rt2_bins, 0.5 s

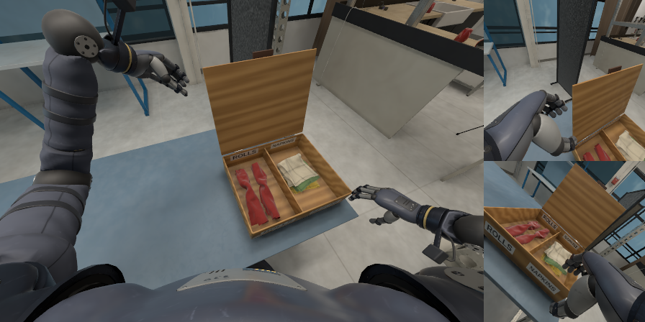R 303 -398 195, 16 10 -98, 83 52 19, 70, tips 15 4 125, 21 90 125, 4 90 125, -13 90 121, -27 91 108. L 569 167 467, 7 -62 -78, -98 -19 6, 52, tips 15 -14 124, 21 -80 125, 4 -81 125, -13 -81 122, -27 -83 109. Base. Head 0 54. Camera 123 0 716, 58 0 -81, 0 -100 0

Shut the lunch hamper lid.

0 100 99 122 133 121 139 47 128 126 128 128 130 128 128 131 128 127 129 128 128 130 127 174 97 170 100 135 155 121 128 128 128 128 129 128 128 128 128 128 128 128 128 129 128 128 128 128 128 128
